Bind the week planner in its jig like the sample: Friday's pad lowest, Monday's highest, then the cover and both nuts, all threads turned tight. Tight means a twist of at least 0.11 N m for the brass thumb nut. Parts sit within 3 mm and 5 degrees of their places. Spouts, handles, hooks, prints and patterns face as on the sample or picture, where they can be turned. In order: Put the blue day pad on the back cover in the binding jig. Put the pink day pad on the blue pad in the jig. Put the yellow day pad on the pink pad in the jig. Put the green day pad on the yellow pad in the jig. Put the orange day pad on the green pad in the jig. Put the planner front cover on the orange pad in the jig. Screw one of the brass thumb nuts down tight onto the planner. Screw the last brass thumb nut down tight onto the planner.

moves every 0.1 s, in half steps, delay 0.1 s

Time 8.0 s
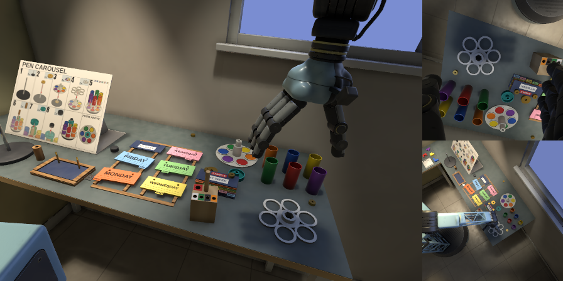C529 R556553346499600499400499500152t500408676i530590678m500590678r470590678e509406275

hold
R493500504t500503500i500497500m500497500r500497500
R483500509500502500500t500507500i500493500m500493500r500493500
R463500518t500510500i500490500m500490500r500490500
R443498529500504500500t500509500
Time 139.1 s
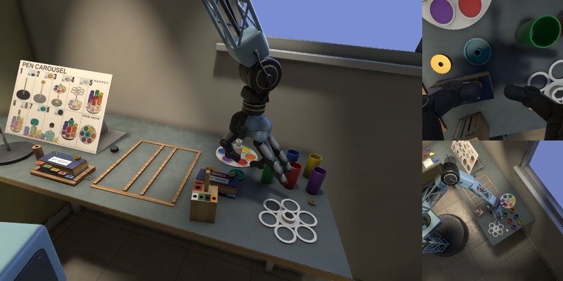C529 R544593382504600505587499451031t500472658i530625657m500526660r470624657e471439347

R607498471502498499500e571520494
R607500471502498499500e572522490
R607500471502498499500e573522486
R605500469502498499500e573526486
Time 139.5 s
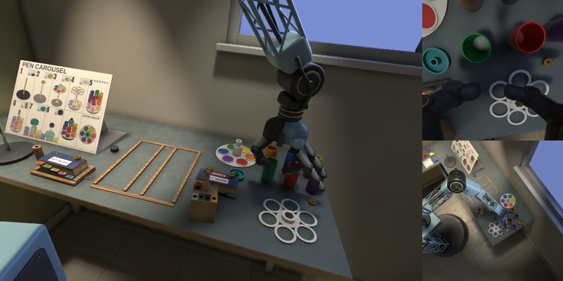C529 R567593377505600506588499453031t500472658i530625657m500526660r470624657e487444345

R603502468502498499500
R594512471
R581526474502498499500
R555542483
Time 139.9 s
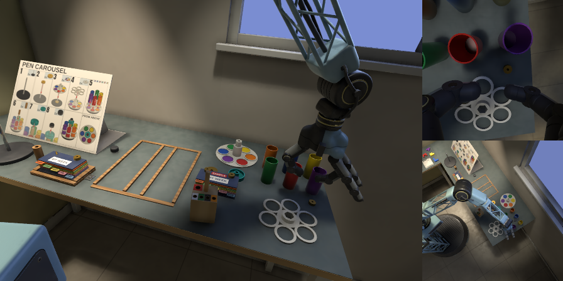C529 R588595370505600508589499454031t500472658i530625657m500526660r470624657e502451342

R531550488
R511544497
R502532499
R501518498
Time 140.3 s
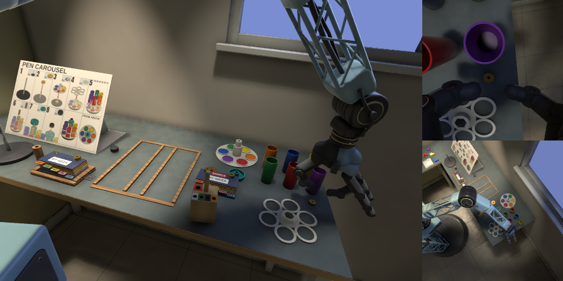C529 R594604368505600508589499455031t500472658i530625657m500526660r470624657e508458342

R500508500501500498500
hold
hold
hold
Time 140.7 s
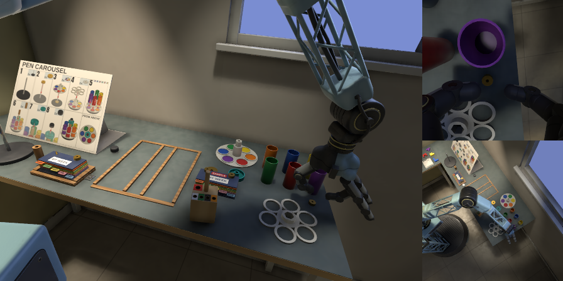C529 R595606368506599509589499455031t500472658i530625657m500526660r470624657e508458342

hold
R494510500
R489522501
R491536502
R496540501
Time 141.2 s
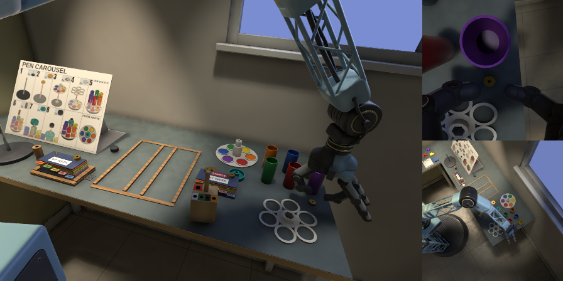C529 R593609369506599508589499455031t500472658i530625657m500526660r470624657e508460343

R498534499
R498524499
R499512502
R500508500
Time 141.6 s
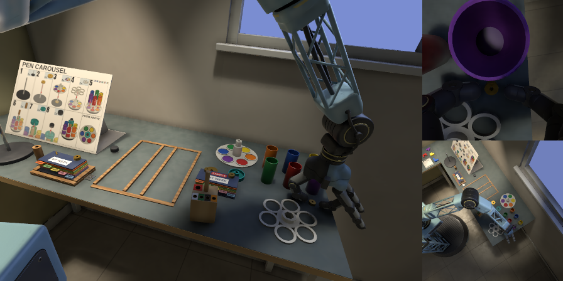C529 R593616368506599508589499455031t500472658i530625657m500526660r470624657e510464343

hold
Rt500500501
hold
Rm500500501
Rt500501501m500499501
Rt500504501m500495501
Rm500495500
Rt500504500m500495500
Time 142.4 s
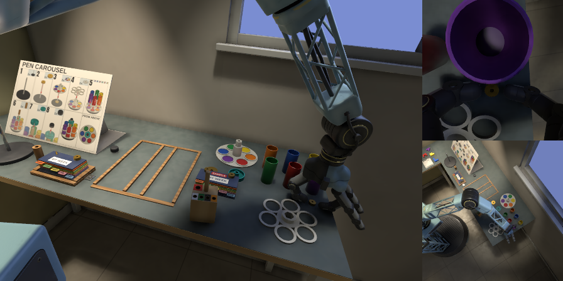C529 R593616369506599509589499455027t500474658i530625657m500524660r470624657e510464343

Rt500503500m500495500
Rm500495500
Rt500503500m500495500
Rt500500501m500500501
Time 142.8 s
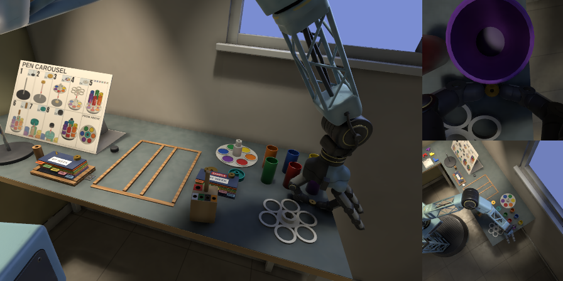C529 R593616369506599509589499455018t500477657i530625657m500518660r470624657e510464343

Rt500500499i500498502m500498499r500498502
Ri500494505r500494505
R500502500t500501500i500493506m500497499
R500494500r500495504
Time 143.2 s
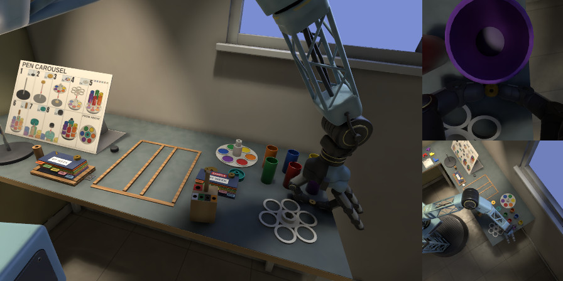C529 R593616369506599509589499455018t500476657i530621660m500518659r470621660e510464343

R498484499i500494504r500494504
R500470500t500502500i500495504m500497499r500494505
R500452500i500495503r500494504e479474500
R500428500i500496503r500496503
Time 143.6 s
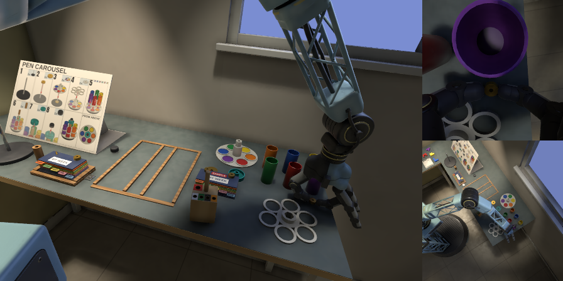C529 R593610369506599509589499455017t500477658i530614666m500517660r470614666e508460343

R494410500500498500500r500499501
R483404501500490500500t500502499i500498501r500499501
R466412502498482501500
R448438507498472501500r500501499
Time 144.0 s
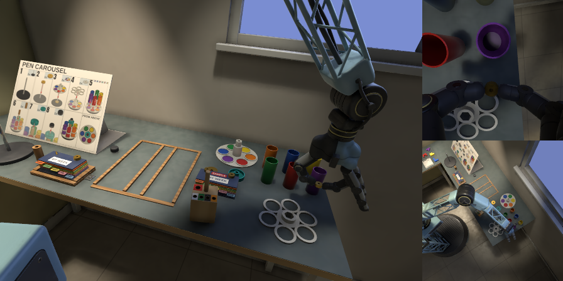C529 R590593369506599509591499459017t500477658i530611668m500517660r470612667e500446339

R435466510498464499500
R428486510500462500500r500501499
R429496508499462502500
R429500508499462502500r500498501
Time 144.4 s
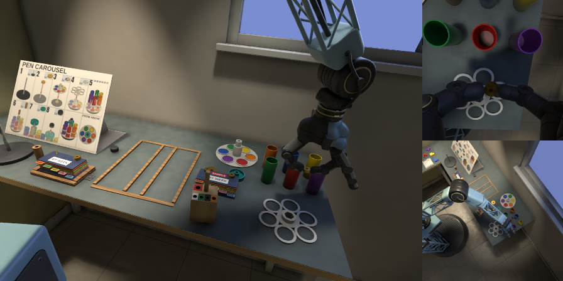C529 R576586371503599510599498484017t500477658i530610668m500517660r470613667e494436335

R430500511500462500500
R428500510498462499500e475476493
R427500508498462501500e474478495
R428500510499462502500e478478489
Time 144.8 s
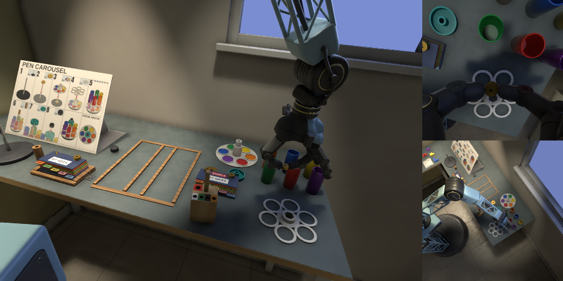C529 R561586373501599510599498513017t500477658i530610668m500517660r470611668e489430333

R431500509500462500500
R431500509500462500500
R428500510499462502500
R428500510499462502500
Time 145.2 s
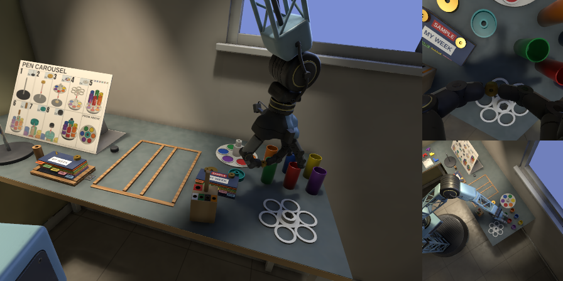C529 R544586375497599510590498544017t500477658i530610668m500517660r470611668e485426330

R429500508499462502500
R429500508500462500500
R430498511500462500500
R431498509498462499500
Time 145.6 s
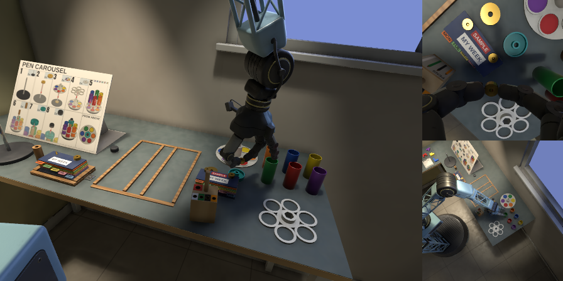C529 R531586377495599509576498565017t500477658i530610668m500517660r470611668e481422328

R428500510498462499500
R428500510499462502500
R429500508499462502500
R428500510499462502500
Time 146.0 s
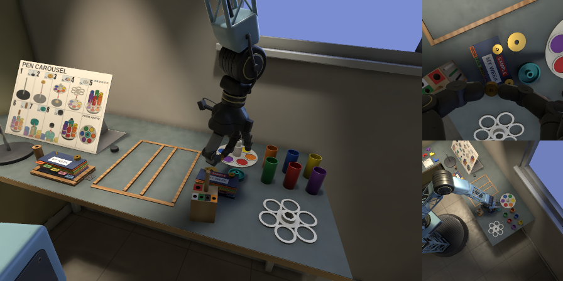C529 R513586379492600506552498586017t500477658i530610668m500517660r470611668e477420327

R428500510499462502500
R428500510500462500500
R430500511500464500500e469494505
R428500510500464500500
